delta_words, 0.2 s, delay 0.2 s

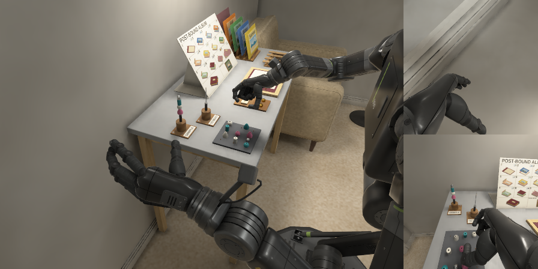R 140 532 800, -39 84 -38, -70 0 71, 28, tips 17 16 108, 16 75 108, 6 43 74, -10 40 66, -21 39 60. L -108 326 360, -41 -5 91, 86 32 40, 96, tips 15 12 123, 21 -106 124, 4 -106 125, -13 -107 122, -28 -104 102. Base. Camera 662, -1 64 77, 100 2 0

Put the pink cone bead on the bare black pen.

R right 19 down 23 near 11 tipaway 12 ccw 1 tipright 12 close 8t500506499i500495500m500500500r500500500l500500500 L right 0 B500500500
